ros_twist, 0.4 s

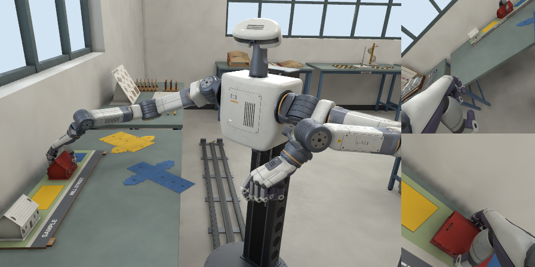R 635 -584 59, 2 0 -100, 78 -63 2, 83, tips 17 -3 124, 21 96 126, 4 95 125, -13 95 122, -28 93 108. L 430 321 212, 1 0 -100, -82 57 0, 25, tips 17 -20 106, 17 -75 107, 6 -44 74, -10 -40 66, -21 -39 60. Base. Camera 1036 708 673, -65 -67 -36, -73 69 2

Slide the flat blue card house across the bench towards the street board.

right_twist: {linear: {x: -0.001, y: 0.003, z: 0.007}, angular: {x: 0.00, y: 0.00, z: 0.00}}
right_gripper: {position: 0.096}
right_thumb: {thumb_x: -0.001, thumb_y: -0.023, thumb_z: -0.003}
right_index: {index_x: 0.000, index_y: 0.021, index_z: -0.006}
right_middle: {middle_x: 0.000, middle_y: 0.022, middle_z: 0.000}
right_ring: {ring_x: 0.000, ring_y: 0.023, ring_z: 0.001}
right_little: {little_x: 0.000, little_y: 0.022, little_z: -0.011}
left_twist: {linear: {x: 0.000, y: 0.000, z: 0.000}, angular: {x: 0.00, y: 0.00, z: 0.00}}
left_gripper: {position: 0.025}
left_thumb: {thumb_x: 0.000, thumb_y: 0.000, thumb_z: 0.000}
left_index: {index_x: 0.000, index_y: 0.000, index_z: 0.000}
left_middle: {middle_x: 0.000, middle_y: 0.000, middle_z: 0.000}
left_ring: {ring_x: 0.000, ring_y: 0.000, ring_z: 0.000}
left_little: {little_x: 0.000, little_y: 0.000, little_z: 0.000}
cmd_vel: {linear: {x: 0.000, y: 0.000}, angular: {z: 0.000}}
